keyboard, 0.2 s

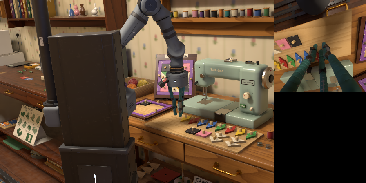R 154 549 1487, 0 100 1, -95 0 32, 22. Base. Camera 1376, -2 28 96, 100 8 0

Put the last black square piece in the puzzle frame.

> d20 s44
